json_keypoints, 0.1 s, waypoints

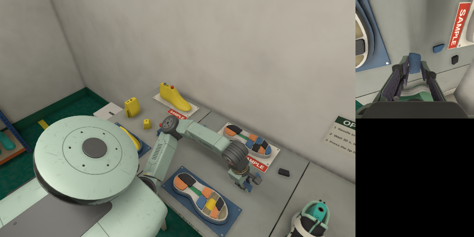R 570 -263 93, 27 -20 -94, 96 -6 29, 27. Base. Camera 56 -383 916, 52 50 -69, 67 -74 -3
{"arm": {"points": [537.1, -238.6, 205.5, 547.1, -261.7, 85.8, 592.2, -264.7, 99.4]}, "base": [0.0, 0.0, 0.000]}

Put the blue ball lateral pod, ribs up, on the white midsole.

{"arm": {"points": [487.0, -204.7, 206.9, 494.9, -211.8, 85.9, 523.6, -234.8, 95.0]}, "base": [0.0, -0.2, 0.000]}
